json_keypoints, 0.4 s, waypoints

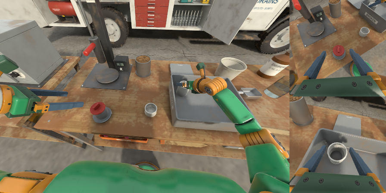R 557 -199 88, 73 10 -67, 15 -99 1, 80. L 309 286 215, 59 -28 -76, -44 -90 -1, 80. Camera 128 7 492, 61 5 -79, 8 -100 0
{"right": {"points": [468.7, -211.8, 168.2, 549.5, -150.0, 87.3, 564.2, -248.9, 88.2]}, "left": {"points": [238.7, 319.6, 305.8, 287.3, 241.0, 214.5, 331.4, 330.6, 215.5]}}

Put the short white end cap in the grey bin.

{"right": {"points": [443.1, -185.3, 234.4, 518.8, -122.0, 149.8, 536.0, -220.4, 150.5]}, "left": {"points": [238.9, 319.8, 305.7, 287.5, 241.2, 214.4, 331.6, 330.8, 215.3]}}
